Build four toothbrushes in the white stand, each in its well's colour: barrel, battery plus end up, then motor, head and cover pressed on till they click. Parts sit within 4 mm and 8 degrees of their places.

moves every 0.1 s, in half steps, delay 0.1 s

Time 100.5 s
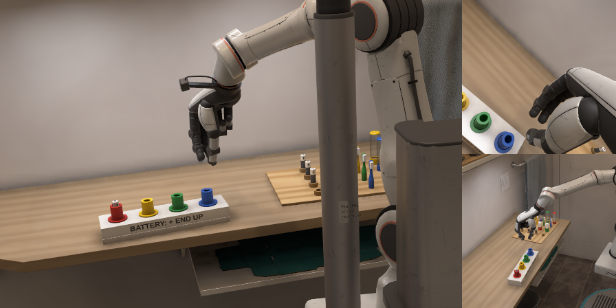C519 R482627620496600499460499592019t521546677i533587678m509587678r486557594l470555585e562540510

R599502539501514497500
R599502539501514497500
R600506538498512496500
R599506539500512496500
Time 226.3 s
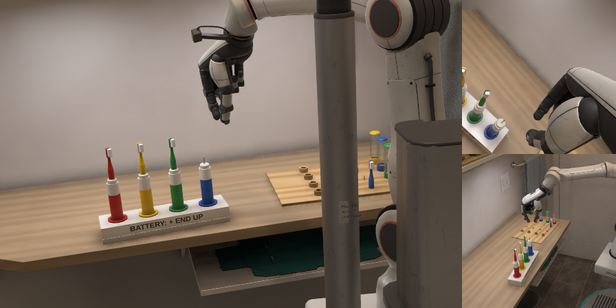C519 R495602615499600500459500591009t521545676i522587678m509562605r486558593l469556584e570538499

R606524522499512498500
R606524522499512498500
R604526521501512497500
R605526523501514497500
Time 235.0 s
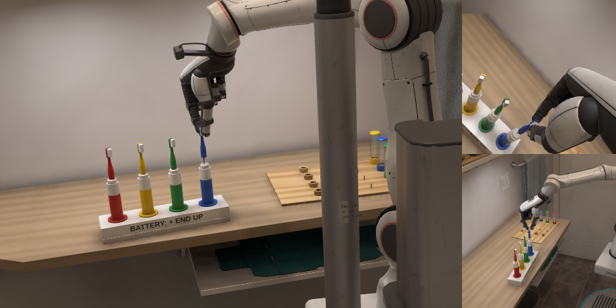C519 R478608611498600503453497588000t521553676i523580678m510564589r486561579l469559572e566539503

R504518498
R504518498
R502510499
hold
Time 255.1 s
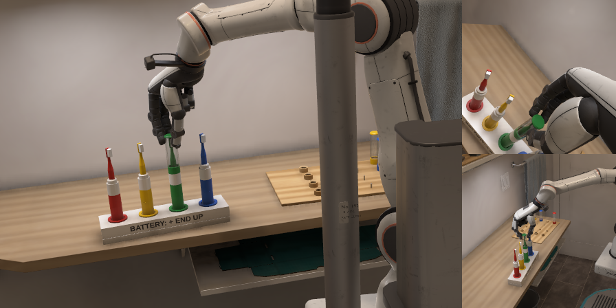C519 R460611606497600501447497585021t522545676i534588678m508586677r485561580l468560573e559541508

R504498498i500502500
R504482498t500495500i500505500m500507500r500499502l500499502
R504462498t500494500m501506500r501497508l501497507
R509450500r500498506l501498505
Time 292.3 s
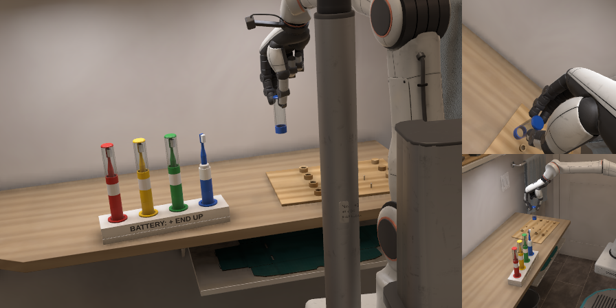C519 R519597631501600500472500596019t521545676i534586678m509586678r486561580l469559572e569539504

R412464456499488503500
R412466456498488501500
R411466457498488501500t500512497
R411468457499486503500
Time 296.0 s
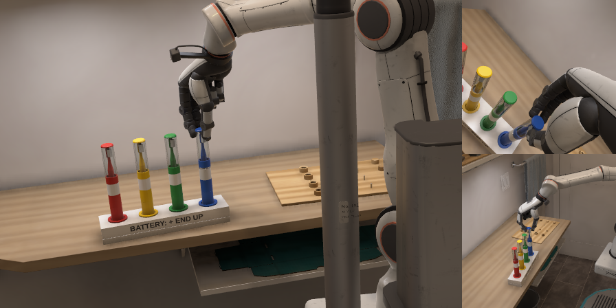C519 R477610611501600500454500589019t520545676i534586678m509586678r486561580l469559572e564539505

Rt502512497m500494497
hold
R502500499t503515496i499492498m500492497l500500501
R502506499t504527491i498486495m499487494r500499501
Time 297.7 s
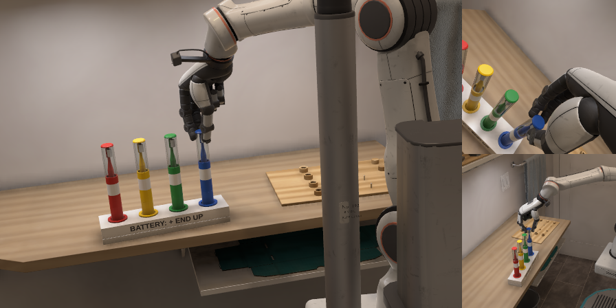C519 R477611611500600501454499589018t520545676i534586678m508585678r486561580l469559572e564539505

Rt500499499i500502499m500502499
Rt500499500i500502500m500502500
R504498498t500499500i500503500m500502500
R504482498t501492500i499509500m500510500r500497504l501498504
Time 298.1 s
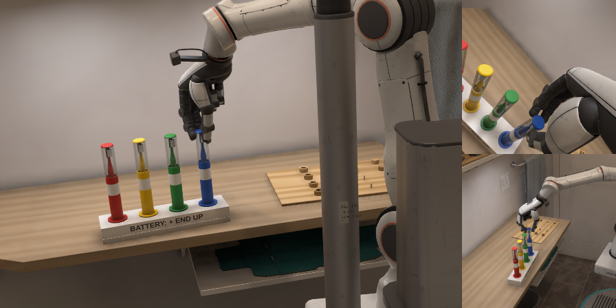C519 R477611611500600500454500589023t520543676i534588678m508587677r486561580l469559572e564539505

R504462498t501487500i500513500m500514500r500496505l500498505
R504442494t501484500i500516500m501517500r500496506l501497505
R506432484m501511501r500499508l501499506
R512432464t500495501l500500505
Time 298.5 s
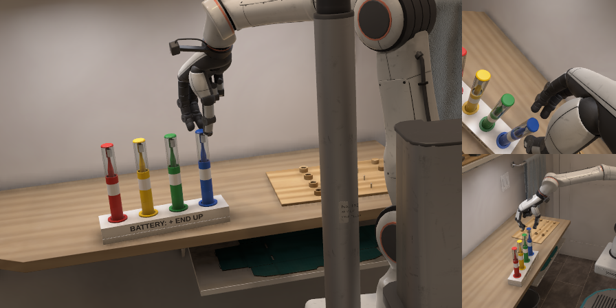C519 R477604610500600500454500589049t521531676i534602678m508602677r486557585l469557577e564539505

R518442442r500501505l500500504
R523456420r500500503l500500502
R524474412l501500502
R524494421498500501500l501500502
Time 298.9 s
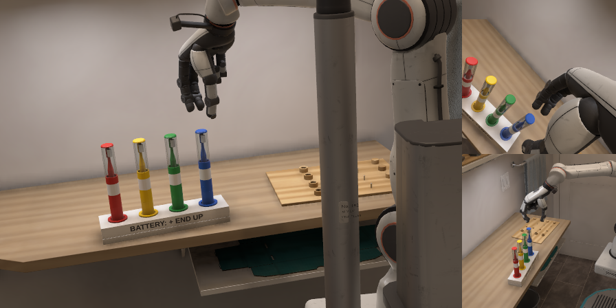C519 R481591596500600501454499589060t521526677i534607678m509607678r486557593l469556583e574538493

R518510437
R511522462
R507528481
R504518494
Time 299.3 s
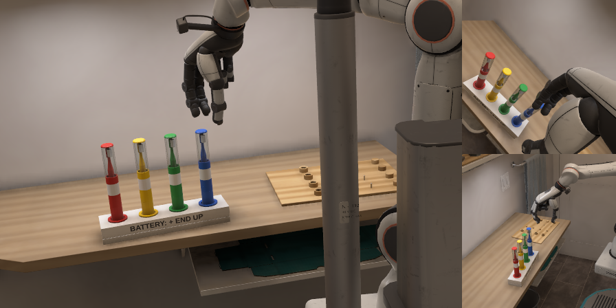C519 R484592585499600501454499589060t521526677i534607678m509607678r486557593l470556584e580539488

hold
R502500499
hold
hold
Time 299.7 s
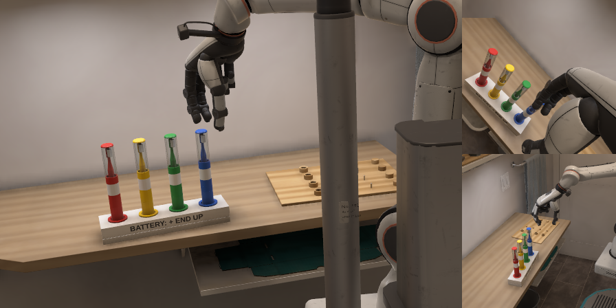C519 R484595584500600500454500589060t521526677i534607678m509607678r486557593l470556584e581539488

hold
hold
hold
hold
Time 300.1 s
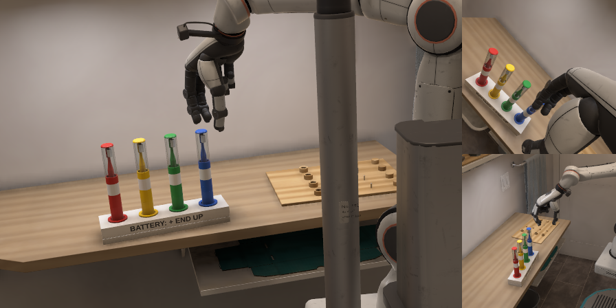C519 R484595584500600500454500589060t521526677i534607678m509607678r486557593l470556584e580539488

hold
hold
hold
hold
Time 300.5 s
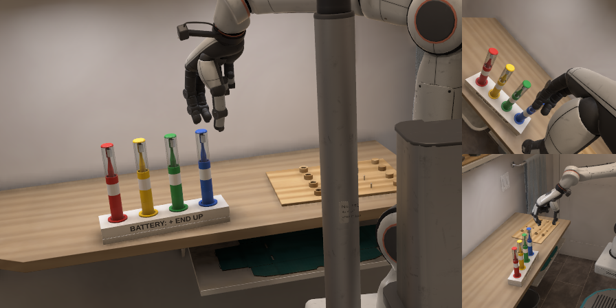C519 R484595584500600500454500589060t521526677i534607678m509607678r486557593l470556584e580539488

done
